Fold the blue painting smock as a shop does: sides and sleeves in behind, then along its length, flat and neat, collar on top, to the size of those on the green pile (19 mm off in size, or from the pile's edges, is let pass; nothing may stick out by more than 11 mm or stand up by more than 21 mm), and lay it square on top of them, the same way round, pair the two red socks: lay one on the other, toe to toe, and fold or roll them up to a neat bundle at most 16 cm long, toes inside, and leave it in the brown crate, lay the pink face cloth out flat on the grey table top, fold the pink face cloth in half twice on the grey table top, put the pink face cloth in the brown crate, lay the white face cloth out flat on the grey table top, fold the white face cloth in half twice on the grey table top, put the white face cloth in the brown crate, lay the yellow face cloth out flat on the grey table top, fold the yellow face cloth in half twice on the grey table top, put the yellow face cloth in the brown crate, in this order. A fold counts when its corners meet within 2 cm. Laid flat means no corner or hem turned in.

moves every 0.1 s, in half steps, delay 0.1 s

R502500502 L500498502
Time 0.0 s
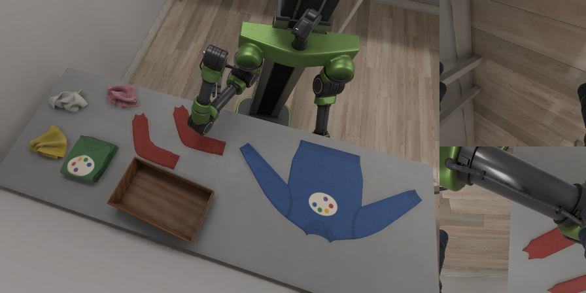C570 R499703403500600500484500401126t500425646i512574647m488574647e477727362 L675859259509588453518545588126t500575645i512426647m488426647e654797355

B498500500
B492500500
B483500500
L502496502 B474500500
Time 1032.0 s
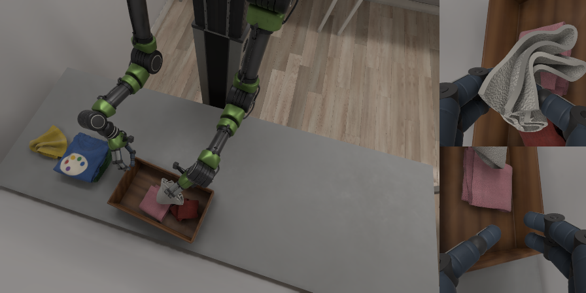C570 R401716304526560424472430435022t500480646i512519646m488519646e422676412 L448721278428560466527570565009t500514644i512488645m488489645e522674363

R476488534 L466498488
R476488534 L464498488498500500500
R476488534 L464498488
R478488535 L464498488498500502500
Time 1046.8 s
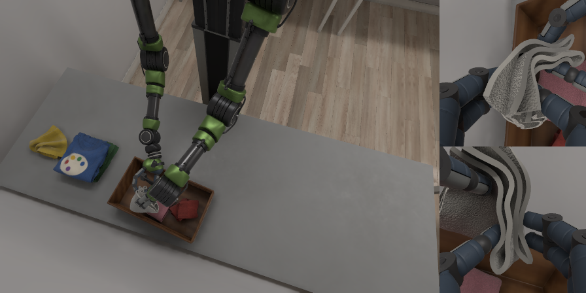C570 R416722278464499407416457533016t500485646i512517647m488518647e430677414 L424711267431567473531561573009t500515645i512488645m488490645e504661342

Rt500506500i500495500m500494500
Rt500507499i500494499m500494499
Rt500503499i500493499m500493499
Ri500492499m500492499
Ri500497499
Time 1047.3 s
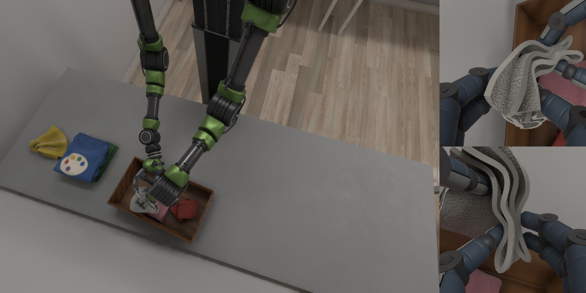C570 R416722278464499407416457533010t500487647i512514648m488514648e430677414 L424711267431567473531561573009t500515645i512488645m488490645e504661342

Rm500492499
Rm500491498
Rm500491498
Rt500507497i500495498m500494497
Rt500512495i500491497m500492496
Rt500516494i500488496m500489495
R500498500t500516494i500488496m500488495
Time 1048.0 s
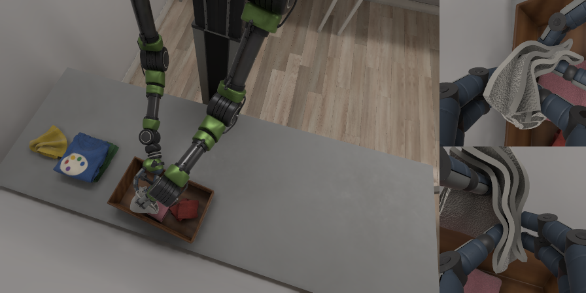C570 R416722278464499407416457533008t500487647i512513647m488511648e430677414 L424711267431567473531561573009t500515645i512488645m488490645e504661342

hold
hold
Rt500515493
hold
R500498500
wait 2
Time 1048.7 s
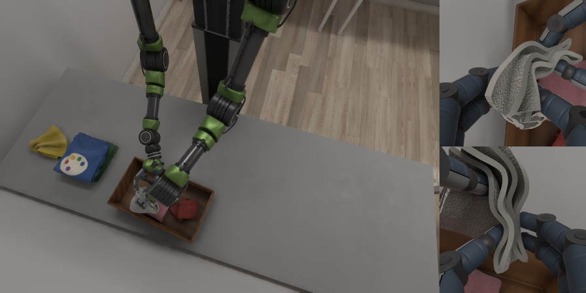C570 R416722278464499407416457533007t500487647i512513647m488511648e430677413 L424711267431567473531561573009t500515645i512488645m488490645e504661342

hold
R500498500
hold
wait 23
R500498500501494504500 L502500500498500502500
